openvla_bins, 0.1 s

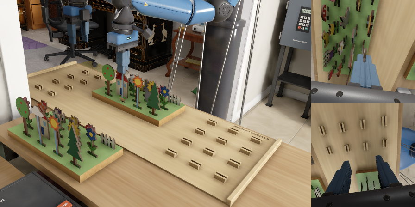R -288 -242 1178, -7 89 44, 58 -32 75, 50. L -108 -114 1030, -6 89 45, -62 32 -71, 3. Base. Camera 516, 5 -89 -45

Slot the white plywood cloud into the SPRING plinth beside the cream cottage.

128 128 128 128 128 128 137 127 130 129 128 128 128 0 128 128 128
